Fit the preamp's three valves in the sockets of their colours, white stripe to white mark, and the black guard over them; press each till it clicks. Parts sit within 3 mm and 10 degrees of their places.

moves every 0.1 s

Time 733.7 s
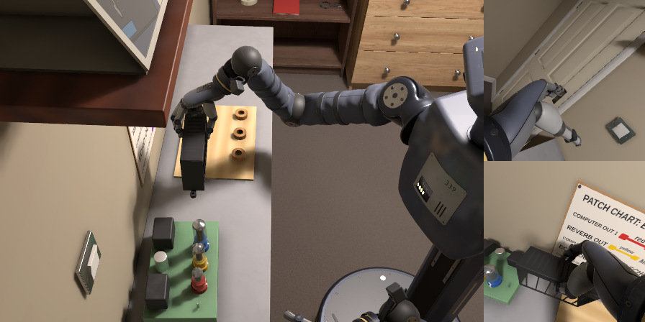C548 R468717467486594470401487505047t514515624i524577625m505577625r490542556l478542551e535740512 L515708332402502521521513597096t515512623i521394624m504394625r487393622l472396602e621765322

R504481448500499500500e477482475
R504482447e479480477
R504483448499499500500e480477477
R504485448e482480472
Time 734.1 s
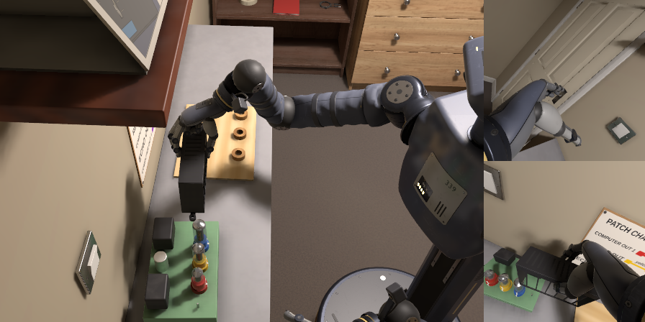C548 R469710444486594469401487504047t514515624i524577625m505577625r489542556l478542551e525731501 L515708332402502521521513597096t515512623i521394624m504394625r487393622l472396602e621765322

R504487448500499500500e484484465
R504490448500499500500e487489462
R504494449
R504499454499499500500
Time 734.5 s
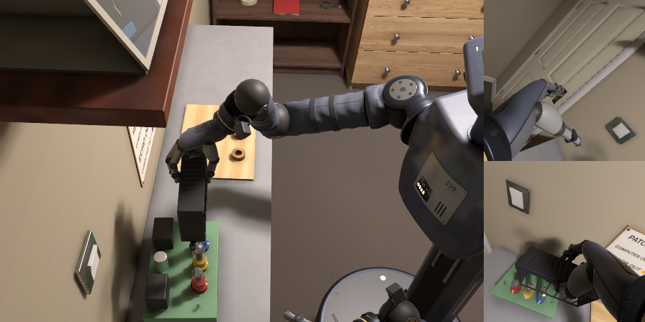C548 R470706422487594469401487503047t514515624i524577625m505577625r489542556l478542551e519726485 L515708332402502521521513597096t515512623i521394624m504394625r487393622l472396602e621765322

R504504461
R503509472500499500500
R502513481
R501511490
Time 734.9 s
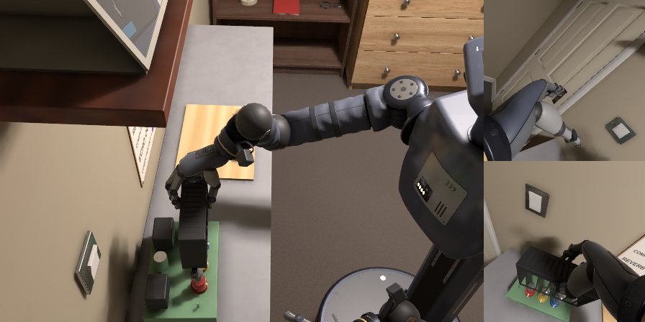C548 R471710408488594469401488501047t514515624i524577625m505577625r489542556l478542551e519726476 L515708332402502521521513597096t515512623i521394624m504394625r487393622l472396602e621765322

R501507497
R501502500
R501501500
hold
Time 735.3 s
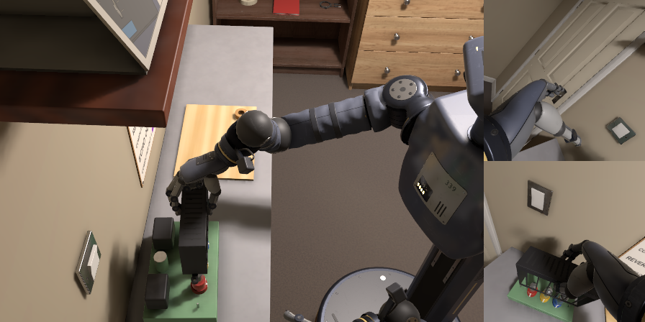C548 R471712407488594469401487501047t514515624i524577625m505577625r489542556l478542551e519728476 L515708332402502521521513597096t515512623i521394624m504394625r487393622l472396602e621765322

hold
hold
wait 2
Rt507550480r500501500
R501498501
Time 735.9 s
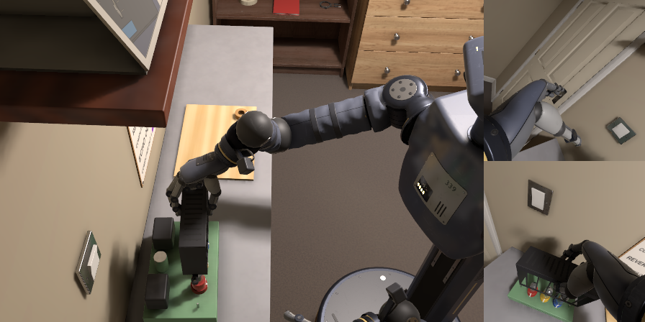C548 R471713407488594469401487501047t514515624i524577625m505577625r490543556l478542551e519728476 L515708332402502521521513597096t515512623i521394624m504394625r487393622l472396602e621765322

hold
hold
hold
R500503500500501499500
R500509500499501499500
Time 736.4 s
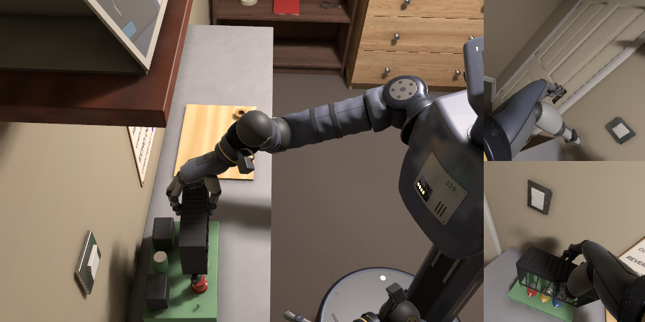C548 R471713407488594469401488502047t515515624i524577625m505577625r490543556l478542551e519728476 L515708332402502521521513597096t515512623i521394624m504394625r487393622l472396602e621765322

R500519501499501499500
R500527502499501499500
R500534501
R501535500
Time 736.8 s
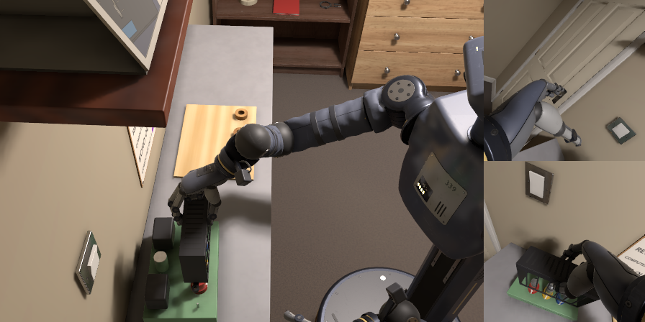C548 R471724408489594468401489503047t515515624i524577625m505577625r490543556l478542551e523736479 L515708332402502521521513597096t515512623i521394624m504394625r487393622l472396602e621765322

R501531500e509517512
R501525500
R500519501
R501516500
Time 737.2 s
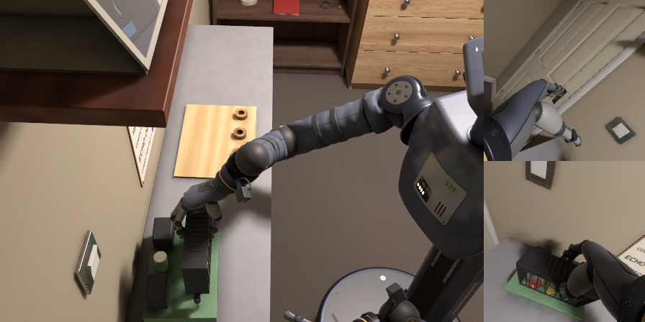C548 R471736408489594468401489503047t515515624i524577625m505577625r490543556l478542551e526742483 L515708332402502521521513597096t515512623i521394624m504394625r487393622l472396602e621765322

R501513500
R501511500
R500507501
R500506501
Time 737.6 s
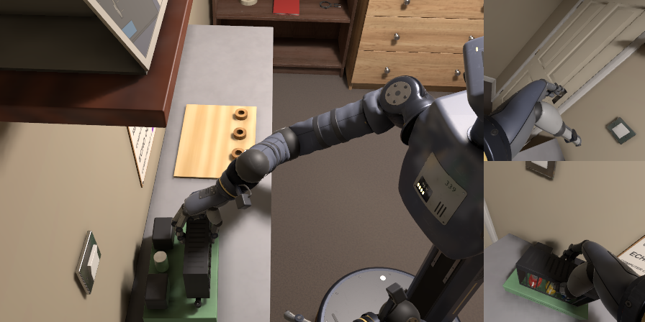C548 R471741407489594468401489503047t514515624i524577625m506577625r490543556l478542551e528745484 L515708332402502521521513597096t515512623i521394624m504394625r487393622l472396602e621765322

hold
R501500500
hold
hold
R501502500
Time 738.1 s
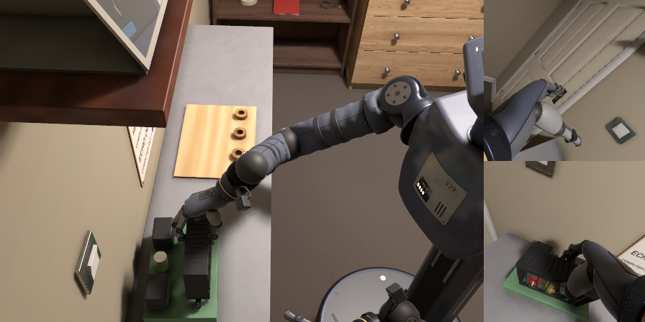C548 R471742407489594468401489503047t514515624i524577625m506577625r490543556l478542551e528745484 L515708332402502521521513597096t515512623i521394624m504394625r487393622l472396602e621765322

R501506500
R500511501
R500514501
R500517500
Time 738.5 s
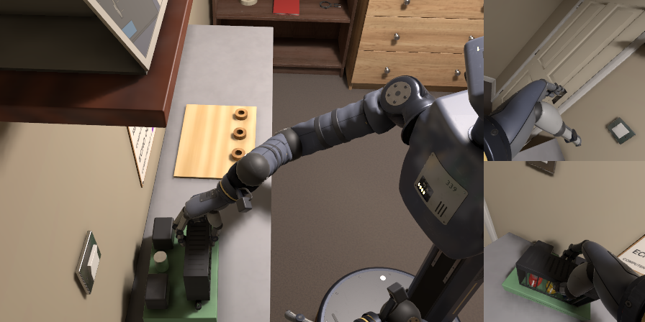C548 R471744408488594467401488503047t515515624i524578625m506578625r490543556l478542551e530747485 L515708332402502521521513597096t515512623i521394624m504394625r487393622l472396602e621765322

R500520500
hold
hold
hold
R499512499
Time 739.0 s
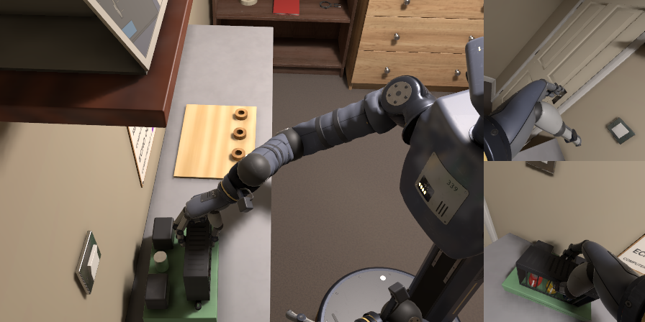C548 R472745408487593466401487503047t516516624i524578625m506578625r490543556l478542551e530747485 L516708332402502521521513597096t515512623i521394624m504394625r487393622l472396602e621765322

R499506499
R499500499
R500495500
R500494500
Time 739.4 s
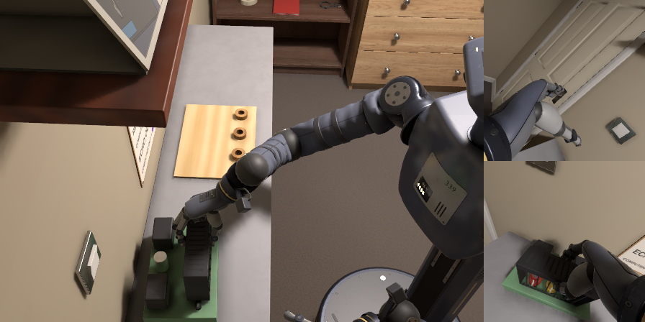C548 R471744408489594468401489503047t515516624i524578625m506578625r490543556l478542551e529746484 L515708332402502521521513597096t515512623i521394624m504394625r487393622l472396602e621765322

hold
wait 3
R500496500t504539488i498480496m500481494
Rt501514498i499493499m500493498
Rt500499500i500501500m500501500
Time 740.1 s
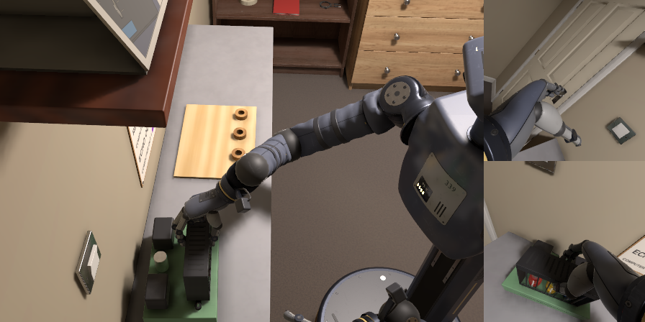C548 R471744407489594468401489503049t514513625i523578625m505578625r490543556l478542551e529746484 L515708332402502521521513597096t515512623i521394624m504394625r487393622l472396602e621765322

R501497501t500499500i500503500m500502500
Rt501498499i501504500m500504500
Rt501498499i500504500m500504500
R500502500t501489499i500511500m500512500r500498503l500498503
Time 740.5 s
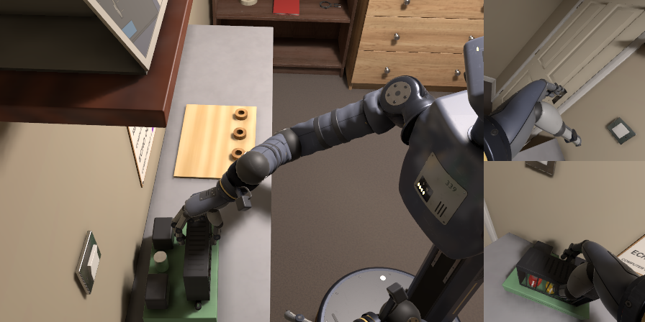C548 R471743408489594468401489503057t515511624i524582625m505582625r490543556l478542551e529746484 L515708332402502521521513597096t515512623i521394624m504394625r487393622l472396602e621765322

Ri500512500m501512500r500499503l500499503
Rt500493500i500507500m501507500r500498507l501498506
Rt500499501i500501500m501500500r500500504l501499503
Ri500498500r500499503
